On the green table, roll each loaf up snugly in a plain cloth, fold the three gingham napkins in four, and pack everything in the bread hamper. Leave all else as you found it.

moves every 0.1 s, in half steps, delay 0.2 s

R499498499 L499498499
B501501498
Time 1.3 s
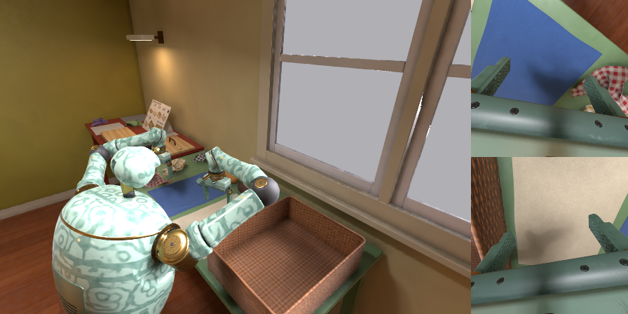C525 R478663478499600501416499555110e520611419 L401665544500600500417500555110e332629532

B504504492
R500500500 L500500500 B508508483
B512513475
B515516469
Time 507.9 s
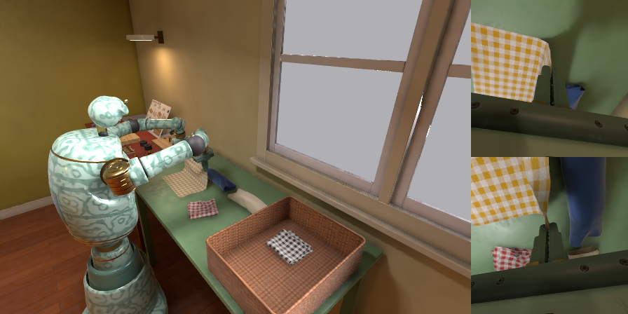C525 R455675574509599507580489559002e454605500 L415675626508599506580489559002e338624629

R488498492501500499500 L490500493501500499500
R477498484504500496500 L480500487504500496500
R464498477505500494500 L469500480507500493500
R459500473507500493500 L465500476507500490500
R458502472508500491500 L462502476508500488500
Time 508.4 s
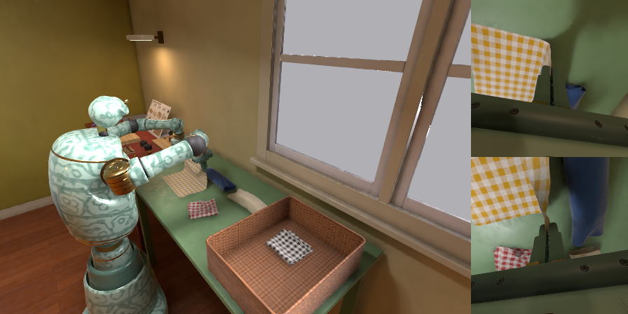C525 R453675572511599508579486559002e455604498 L413675625510599508579487559002e335624630

R458506472509500490500 L462506476508500488500
R459512473509500490500 L464514475508502488500
R461518475507500490500 L465520476509502490500
R462524476507500490500 L466524477509500490500
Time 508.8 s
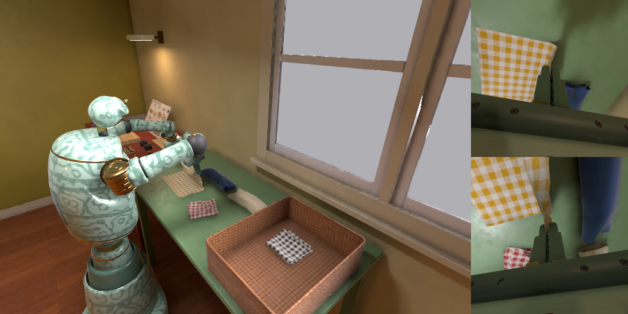C525 R444675567518597514578477558002e457601494 L405676620519597514578477559002e325625631

R464526477508500488500 L467526480507500490500
R465530476509500490500 L468530479507500490500
R468534479508500491500 L469534480508500491500
R469536480505500491500 L472536483508500491500
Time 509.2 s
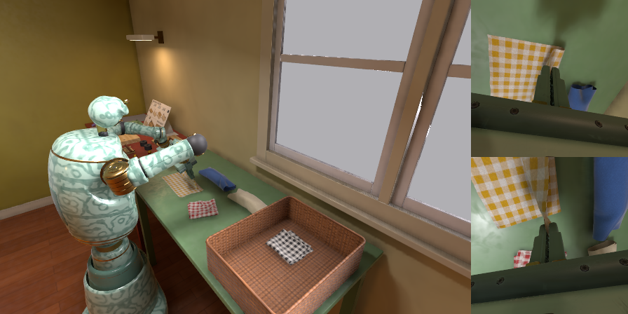C525 R436680562526594520576467556002e457601494 L398681615527594520576467556002e316628631

R471536481505500491500 L475538483505500491500
R471538481507500493500 L474538481505500491500
R471540481507500493500 L472538483507500493500
R472540480504500493500 L474538481505502494500
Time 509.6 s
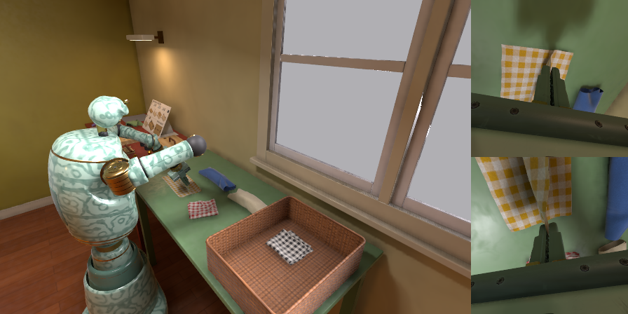C525 R429688557533591525573459555002e455604497 L392689611533591525573459555002e309632630

R474538481503500494500 L474538481504502496500
R481528485504500496500 L481530485501500496500
R485520489 L485522489503500497500
R491510495
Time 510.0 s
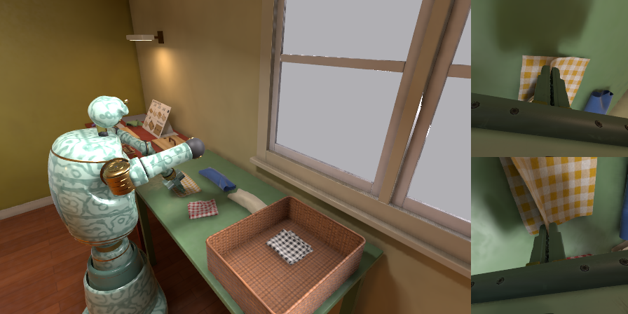C525 R423697553537589528571454553002e453609503 L386697607537588528571453553002e304636629

L499502499
hold
hold
hold
